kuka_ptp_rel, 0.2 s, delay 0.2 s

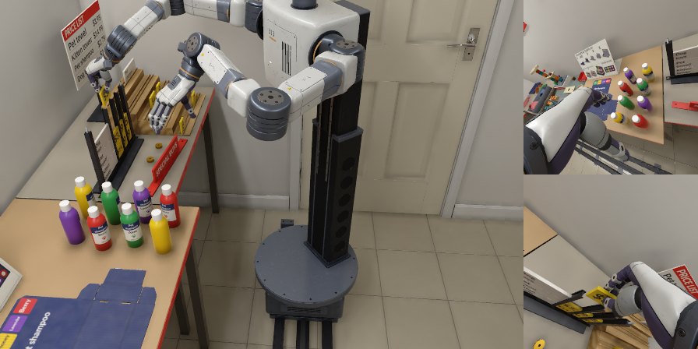R joints 97 60 -101 99 51 -85 79, 597 -409 1089, -6 -17 -98, 79 -61 6, 2, tips 15 36 124, 25 53 126, 6 54 125, -10 40 60, -20 38 54. L joints 90 24 -81 116 56 -98 87, 502 13 1148, 0 0 -100, -100 0 0, 96, tips 15 12 123, 21 -106 124, 4 -106 125, -13 -107 122, -28 -104 102. Torso joints 793. Base. Camera 884 1160 1855, -40 -69 -61, -86 52 -2

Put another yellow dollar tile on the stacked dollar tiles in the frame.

R: PTP_REL {A1 -0.38, A2 -0.52, A3 -0.04, A4 -0.34, A5 -0.19, A6 0.11, A7 0.36}
R: GRIP(0.0)
L: PTP_REL {A1 -0.04, A2 0.11, A3 0.01, A4 -0.01, A5 -0.01, A6 0.10, A7 -0.08}
